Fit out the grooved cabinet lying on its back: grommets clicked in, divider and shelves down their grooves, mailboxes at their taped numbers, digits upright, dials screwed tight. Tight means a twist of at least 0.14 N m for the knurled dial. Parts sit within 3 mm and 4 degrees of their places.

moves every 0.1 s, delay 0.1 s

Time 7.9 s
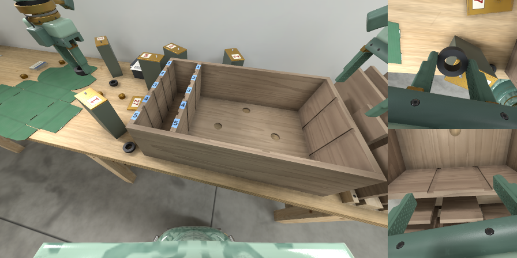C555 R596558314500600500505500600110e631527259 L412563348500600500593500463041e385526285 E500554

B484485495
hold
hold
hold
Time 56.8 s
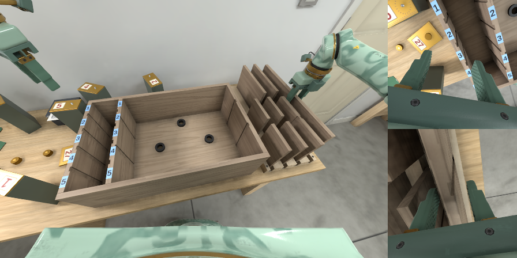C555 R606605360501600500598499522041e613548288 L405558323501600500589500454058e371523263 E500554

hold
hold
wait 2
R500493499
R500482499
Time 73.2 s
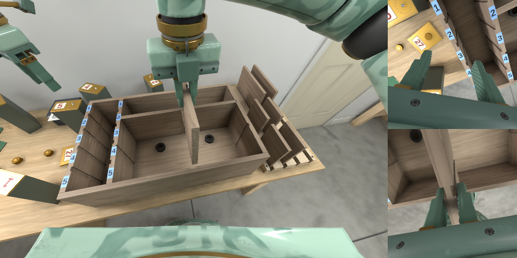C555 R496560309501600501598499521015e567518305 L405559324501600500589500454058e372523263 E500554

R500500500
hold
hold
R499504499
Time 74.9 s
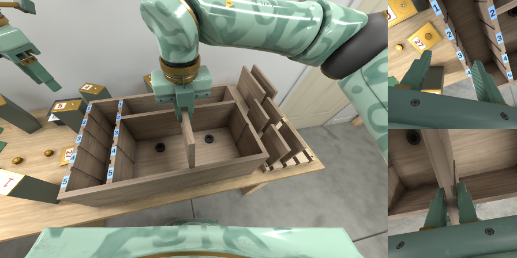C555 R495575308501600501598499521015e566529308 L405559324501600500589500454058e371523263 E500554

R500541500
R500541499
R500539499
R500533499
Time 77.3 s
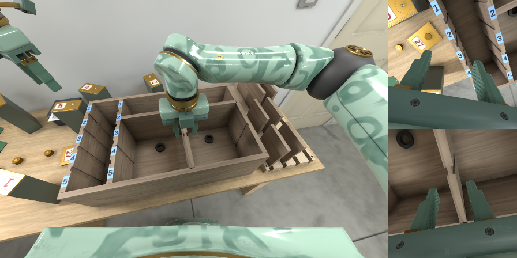C555 R495589308500600501598499521040e567540308 L405559324501600500589500454058e371523263 E500554

hold
R500500500
B500500501
B500498509
B501493523
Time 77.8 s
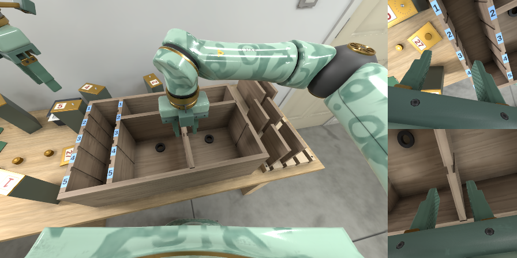C555 R495589308501600500598499520040e567539308 L405559324501600500589500454058e371523263 E500554

B502488539
B503484553
B503482563
B503480568
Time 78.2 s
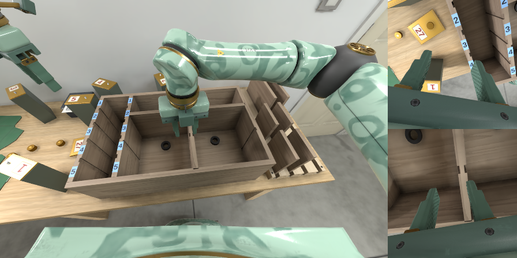C555 R495589308500600500598499520040e567539308 L405559324501600500589500454058e371523263 E500554

B504480569
B504481566
B503484557
B502486547
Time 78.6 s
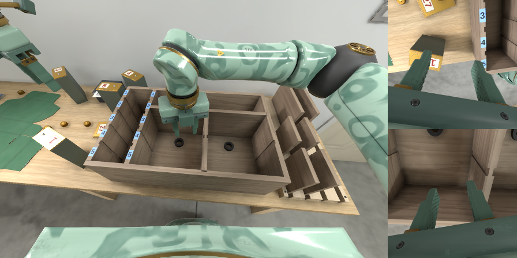C555 R495589308501600500598499520040e565539309 L405559324501600500589500454058e371523261 E500554

B501491532
B500496515
hold
hold
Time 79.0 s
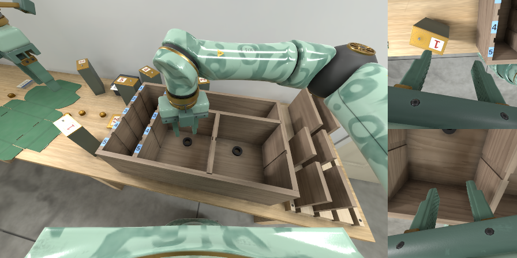C555 R495589308501600500598499520040e567539308 L405559324501600500589500454058e371523263 E500554

hold
hold
R512499504500501500500
R525499509500502500500
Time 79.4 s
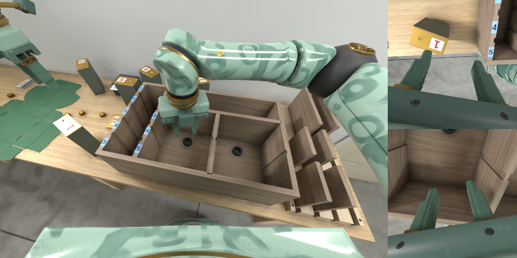C555 R495589308501600500598499520040e567539308 L405559324501600500589500454058e371523263 E500554

R537500512500503500500
R544500514500504500500
R547499516500505500500
R548499517500505500500
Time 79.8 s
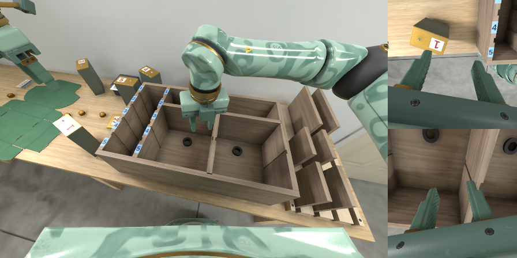C555 R509589313500600500599500516040e581538306 L405559324501600500589500454058e371523263 E500554

R548499517500505500500
R548499517500504499500
R548499517500504499500
R548499517500505500500
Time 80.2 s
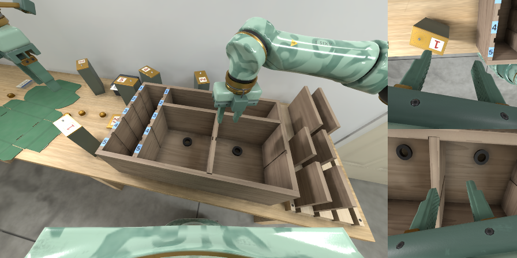C555 R530589321500600500600500509040e599537299 L405559324501600500589500454058e371523263 E500554

R548499516500505500500
R548499516501505499500
R548499517501505499500
R548499517500504500500
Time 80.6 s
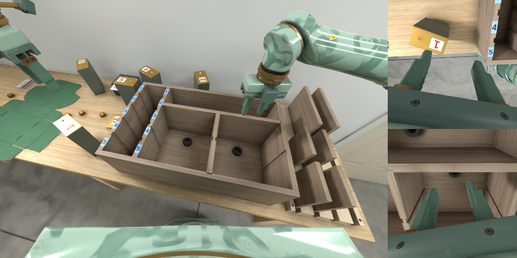C555 R551588328500600500600500502040e612536289 L405559324501600500589500454058e371523263 E500554

R548499517500504500500
R548499517500505500500
R548499517500505500500
R548499517501505499500
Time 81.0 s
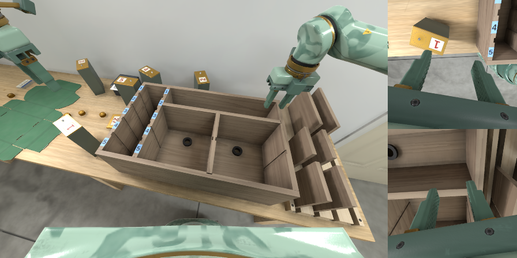C555 R574588337499600500600501494040e621535280 L405559324501600500589500454058e371523263 E500554

R548499517501505499500
R548499517500505500500
R548499517500504500500
R547500517501504500500
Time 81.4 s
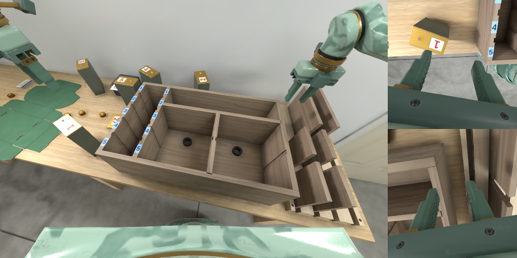C555 R593588343500600500599500488040e623534278 L405559324501600500589500454058e371523263 E500554

R544500516501504500500
R538499514500504499500
R529499511500503499500
R519500508501502499500
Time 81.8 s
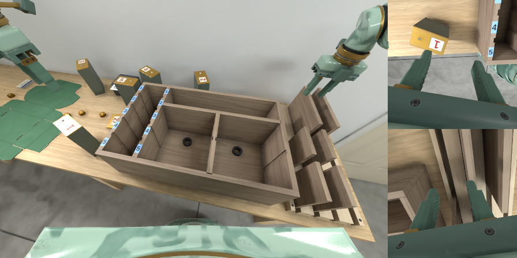C555 R612588350499600500598500482040e622534278 L405559324501600500589500454058e371523263 E500554

R510500504
hold
R499499500500500500500
hold
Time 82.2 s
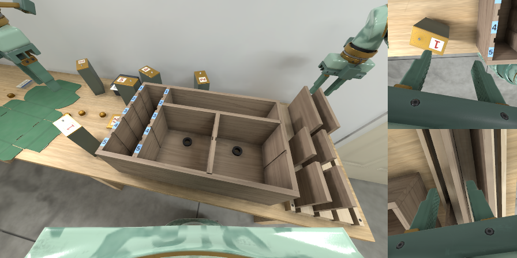C555 R618588352500600500598500480040e621534280 L405559324501600500589500454058e371523263 E500554

hold
R503511497
R505522494
R505525495500499500500
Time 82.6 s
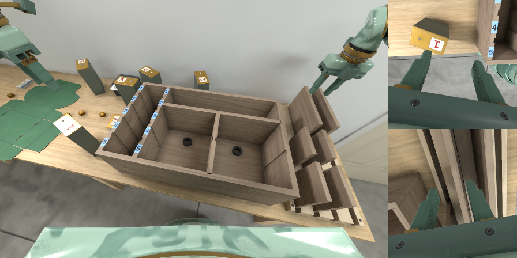C555 R618589352500600500598500480040e622535279 L405559324501600500589500454058e371523263 E500554

R503521498
R500519499
R499518499
R500518499
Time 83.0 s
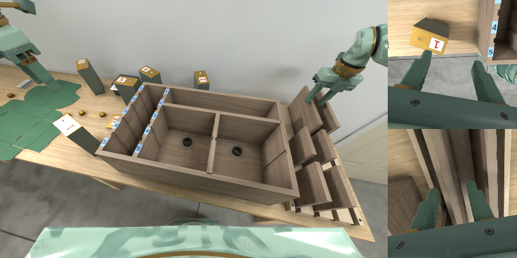C555 R619599350500600500598500481040e623539278 L405559324501600500589500454058e371523263 E500554

R501516500
R500510500
hold
hold
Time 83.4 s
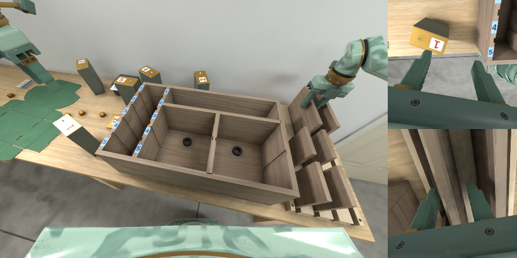C555 R619606350500600500598500481040e622542279 L405559324501600500589500454058e371523263 E500554

hold
R501499499500500500460
hold
hold
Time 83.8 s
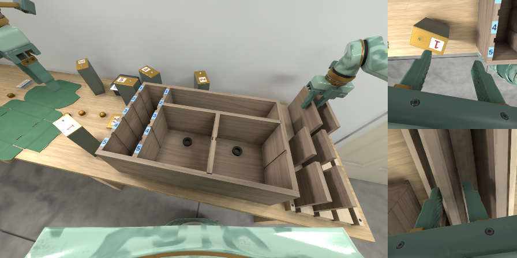C555 R619606350500600500598500481016e622542279 L405559324501600500589500454058e371523263 E500554

hold
R499498500
R499488500
R500475500
R500466499
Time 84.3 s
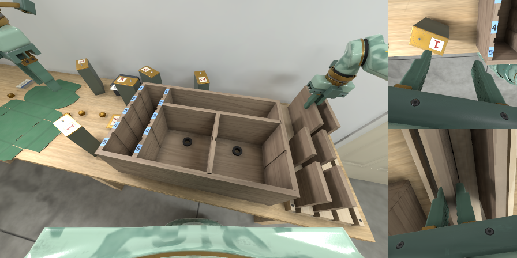C555 R619604350500600500598500481012e622541278 L405559324501600500589500454058e371523263 E500554

R499462499
R500456499
R500449500
R497445499
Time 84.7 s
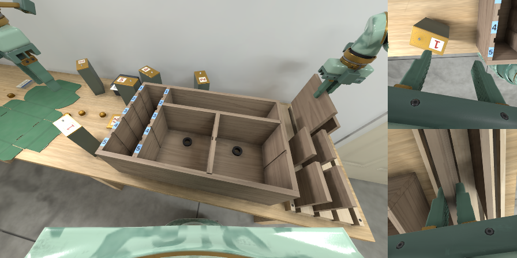C555 R619586350500600500598500481012e622532278 L405559324501600500589500454058e371523263 E500554

R493446498
R483453494500497500500
R472462491500492500500
R461475488500486500500
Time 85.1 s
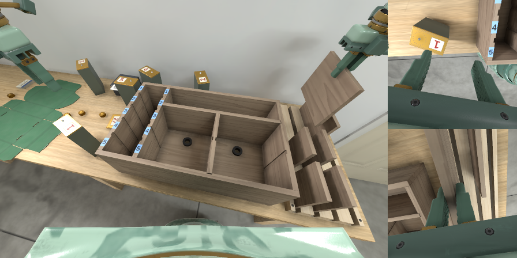C555 R614565349500600500599500484012e621522278 L405559324501600500589500454058e371523263 E500554

R454486486500481500500
R449493484500479500500
R448496484500480500500
R448496484500481501500
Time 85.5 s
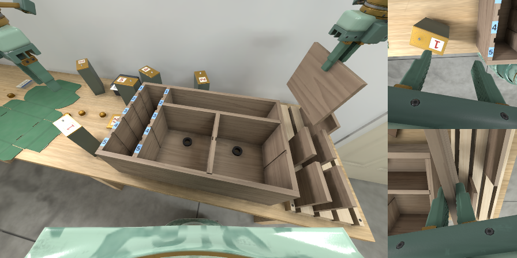C555 R597560344501600500600499507012e621520278 L405559324501600500589500454058e371523263 E500554

R447496483500482501500
R447496483500482500500
R447496484500481500500
R447497484499481501500
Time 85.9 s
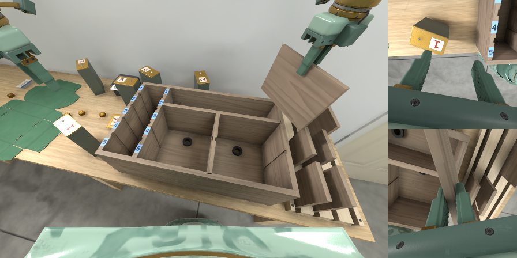C555 R575558337501600501594499534012e617519281 L405559324501600500589500454058e371523263 E500554

R447497484499481501500
R447496484500482500500
R447496484500482500500
R447496484500482501500
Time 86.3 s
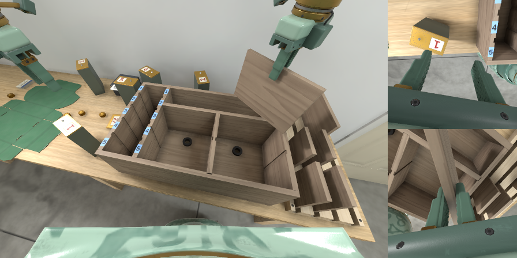C555 R549557330501600500579499561012e605516291 L405559324500600500589500454058e371523263 E500554

R447497484500481501500
R447497484500481501500
R447496484500482501500
R446496484500481501500
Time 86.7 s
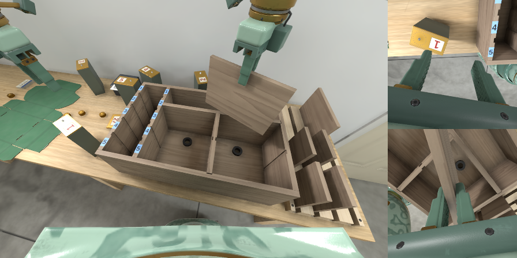C555 R530556325500600500562500578012e595514296 L405559324500600500589500454058e371523263 E500554

R447496484500481501500
R447496484500481501500
R448497484500482500500e454499509
R454503486500484500500e459503507
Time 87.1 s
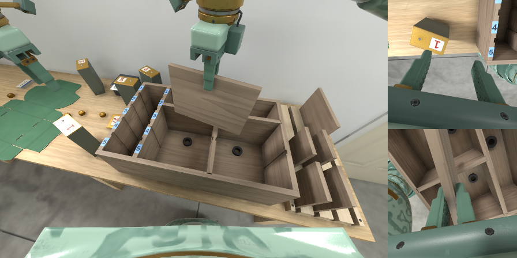C555 R507554318500600500538500592012e577511302 L405559324500600500589500454058e371523263 E500554

R463509489500487501500
R478516493500492501500
R491520497
R497514499
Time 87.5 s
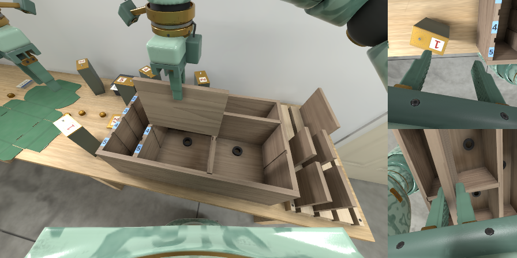C555 R492558313501600500520500598012e563514304 L405559324501600500589500454058e372523263 E500554

hold
R500499499
hold
R500499500
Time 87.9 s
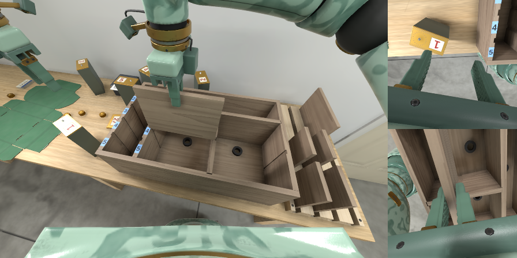C555 R491562313500600500520500598012e562516305 L405559324501600500589500454058e371523263 E500554

R498502502
R496506503501499499500
R497507503
R498507501
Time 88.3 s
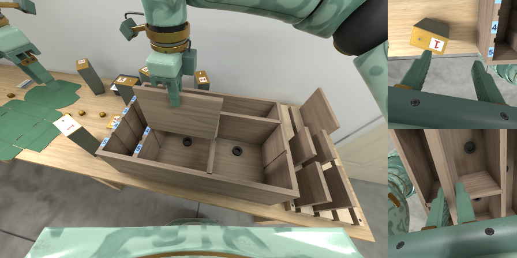C555 R490564314501600501519499598012e561517305 L405559324501600500589500454058e371523263 E500554

R500507500
R501507499
hold
hold
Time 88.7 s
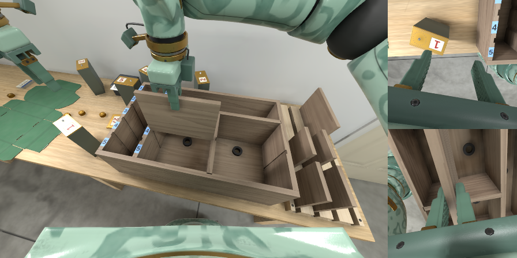C555 R490567315501600501519499598012e561518306 L405559324501600500589500454058e371523263 E500554

R500499499
hold
R500501499
R500514499
R500528499
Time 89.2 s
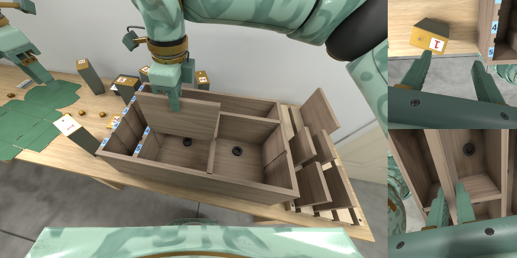C555 R490568315501600501519498598012e561519306 L405559324501600500589500454058e371523263 E500554

R500538499
R500541500499501501500
R500542500
R500541499
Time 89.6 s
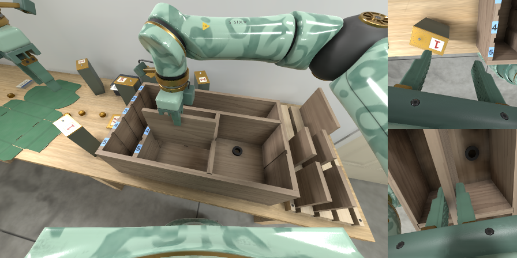C555 R490585315500600501519499598012e561528308 L405559324501600500589500454058e371523263 E500554

R500538499
R500534499e499525500
R500524500
R500516499
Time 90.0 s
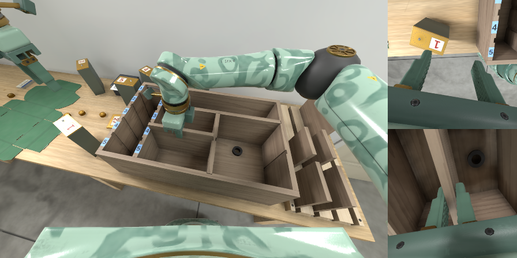C555 R490603315500600501519499598012e561541308 L405559324501600500589500454058e371523263 E500554

R500511500
R500510500
hold
R501502500
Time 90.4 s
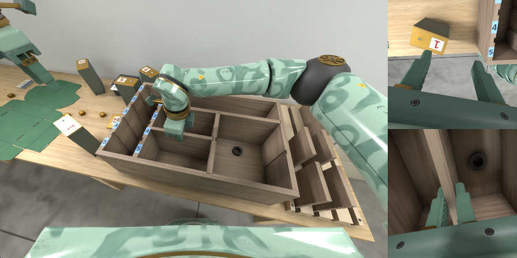C555 R489606315500600501519499598012e561544308 L405559324501600500589500454058e371523263 E500554

hold
hold
R501503499500500500528
hold
hold
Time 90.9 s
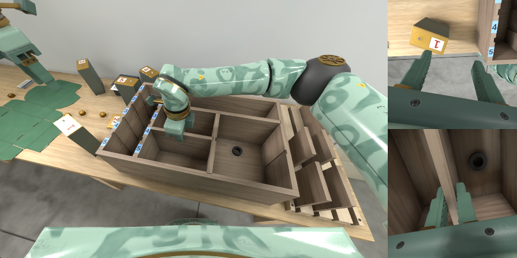C555 R490607315501600501519499598040e561544308 L405559324501600500589500454058e371523263 E500554

R500499500
hold
hold
hold
R500484499
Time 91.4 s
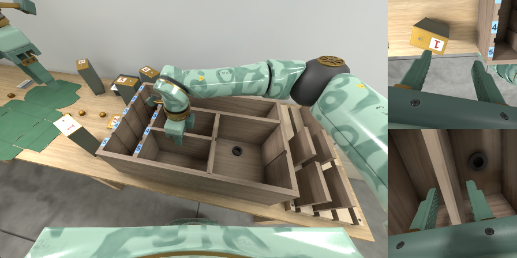C555 R490607315500600501519499598040e561544308 L405559324501600500589500454058e371523263 E500554

R501467499
R503454500
R508452501500501499500
R524463506500507499500
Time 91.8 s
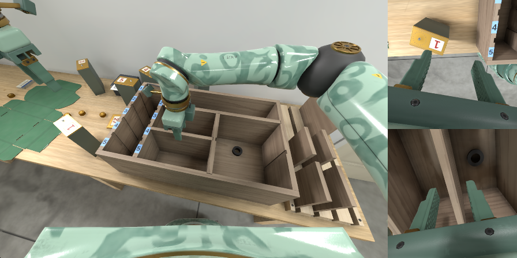C555 R490595315500600501519499598040e562537308 L405559324501600500589500454058e371523263 E500554

R541481510500514500500
R552494513500518500500e549501493
R555499513500518500500e549505490
R554501513500517500500
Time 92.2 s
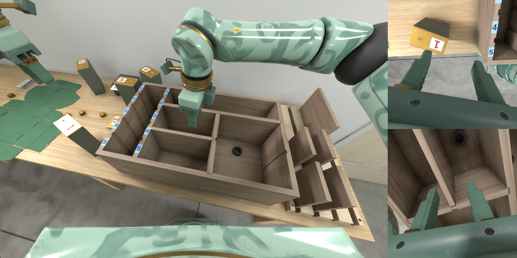C555 R508585319500600501539499592040e582531305 L405559324501600500589500454058e371523263 E500554

R553502513500517499500
R555502513499517499500
R554502513499517500500
R553502513500517500500
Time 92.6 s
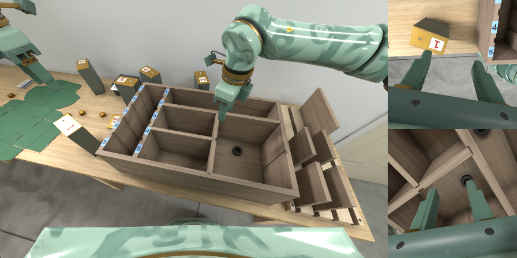C555 R531585325500600501561499579040e601532297 L405559324501600500589499454058e371523263 E500554

R553501513500517499500
R553501513500517499500
R553501513500517499500
R554501513500517500500
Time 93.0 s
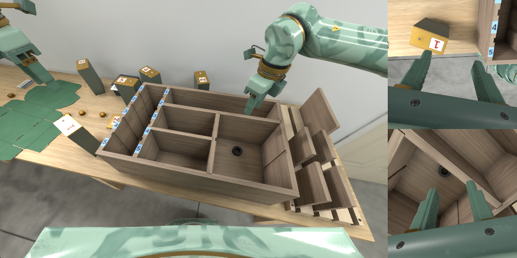C555 R554586331500600500579500561040e614533287 L405559324501600500589500454058e371523263 E500554

R554501513500517500500
R553501513500517500500
R553501513500517499500
R552501513500517499500
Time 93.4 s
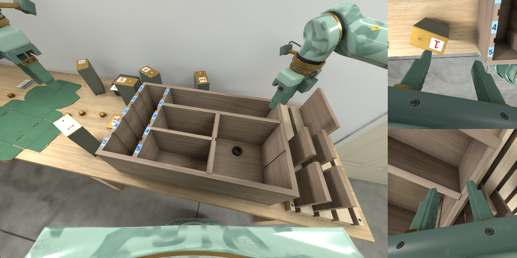C555 R575587336500600500591500542040e621534280 L405559324501600500589500454058e371523263 E500554

R553501513500517500500
R554501513500517500500
R553501514501517500500
R552501514501517499500
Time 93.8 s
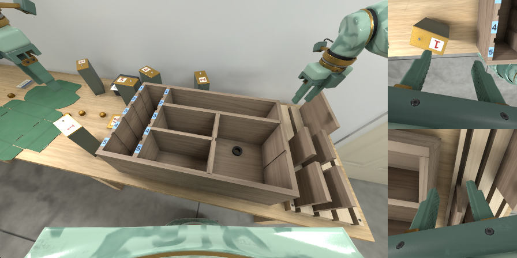C555 R598587342500600499599500517040e625534275 L405559324501600500589500454058e371523263 E500554

R552501514500517499500
R549501513500516500500
R544501512500514500500
R534501509501511499500
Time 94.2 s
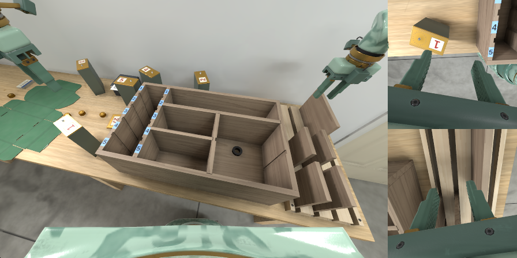C555 R620588347499600500600501492040e625534275 L405559324501600500589500454058e371523263 E500554

R522501506501507499500
R511500503500504499500
hold
hold
